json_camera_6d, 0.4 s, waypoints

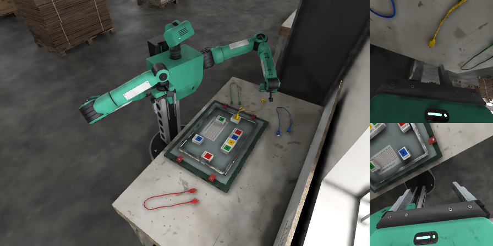R -107 -93 1141, 3 69 72, -79 45 -41, 110. L 591 -231 1557, 16 9 98, -98 -13 17, 38. Base. Camera 1053, -3 -69 -72
{"right": {"position": [-0.107, -0.093, 1.141], "rotation": [0.609, 0.560, -0.562, -0.793, 0.454, -0.407], "gripper": 0.110}, "left": {"position": [0.591, -0.231, 1.557], "rotation": [-0.144, 0.987, -0.067, -0.977, -0.131, 0.171], "gripper": 0.038}, "base": [0.000, 0.000, 0.000]}

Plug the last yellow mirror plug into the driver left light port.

{"right": {"position": [-0.107, -0.092, 1.141], "rotation": [0.609, 0.560, -0.562, -0.793, 0.455, -0.405], "gripper": 0.110}, "left": {"position": [0.602, -0.208, 1.592], "rotation": [-0.226, 0.970, 0.085, -0.931, -0.241, 0.273], "gripper": 0.038}, "base": [0.000, 0.000, 0.000]}
